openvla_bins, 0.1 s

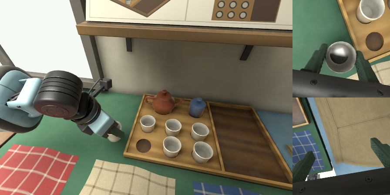R 522 106 153, 0 76 64, 98 13 -15, 110. L -103 98 428, 30 49 82, 72 45 -53, 54. Base. Head 12 40. Camera 1205, 0 -76 -64

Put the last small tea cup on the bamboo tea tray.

128 128 128 128 128 128 255 143 131 125 128 128 128 120 128 128 128 128 128
